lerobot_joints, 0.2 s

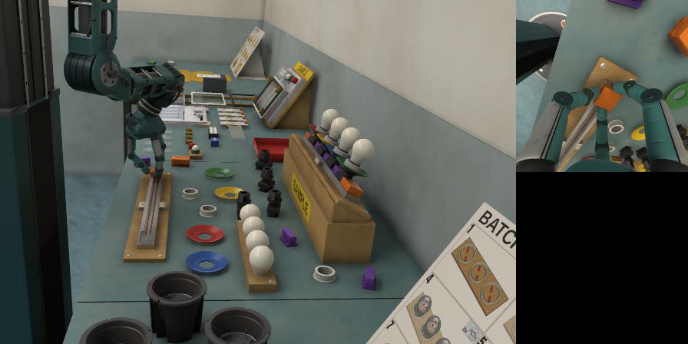R joints -66 -11 98 28 -104 59, 133 200 839, 12 3 -99, 98 16 13, 31, tips 0 -13 153, 25 14 153, -26 15 154. Torso joints 834. Base. Camera 433 -1071 1318, -1 94 -34, 100 4 7
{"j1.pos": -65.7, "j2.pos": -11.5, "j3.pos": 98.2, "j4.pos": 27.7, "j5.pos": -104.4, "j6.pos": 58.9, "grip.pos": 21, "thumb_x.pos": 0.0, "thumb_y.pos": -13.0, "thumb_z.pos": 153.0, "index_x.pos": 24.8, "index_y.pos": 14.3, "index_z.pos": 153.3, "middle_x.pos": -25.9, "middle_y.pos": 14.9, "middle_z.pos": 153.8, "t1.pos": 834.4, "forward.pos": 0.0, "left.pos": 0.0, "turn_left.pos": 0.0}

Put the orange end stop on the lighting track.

{"j1.pos": -62.3, "j2.pos": -11.3, "j3.pos": 96.8, "j4.pos": 29.2, "j5.pos": -105.0, "j6.pos": 55.0, "grip.pos": 10, "thumb_x.pos": 0.0, "thumb_y.pos": -11.0, "thumb_z.pos": 154.0, "index_x.pos": 13.8, "index_y.pos": 8.3, "index_z.pos": 152.3, "middle_x.pos": -10.9, "middle_y.pos": 6.9, "middle_z.pos": 150.8, "t1.pos": 834.3, "forward.pos": -0.2, "left.pos": 0.0, "turn_left.pos": 0.0}
